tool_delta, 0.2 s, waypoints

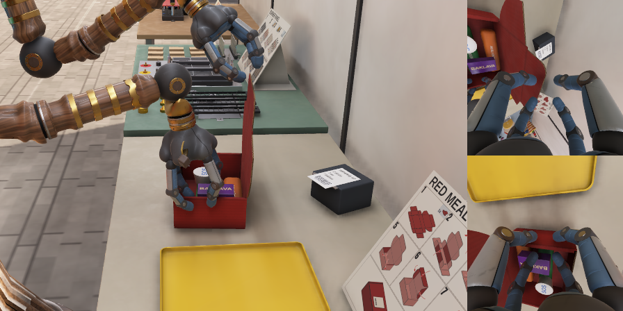R -61 620 1149, 21 98 1, -71 15 69, 52, tips 0 -36 179, 35 0 179, 0 35 179, -35 0 179. L 45 362 1343, 66 70 -26, 50 -16 85, 56, tips 0 38 179, 38 0 179, 0 -37 179, -38 0 179. Base. Camera 705, 1 41 91, 100 -3 0

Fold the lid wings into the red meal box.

R500500521500500500494t500504500i497500500m500496500r504500500 L513487521499500500492t500494500i495500500m500506500r506500500 B500500500
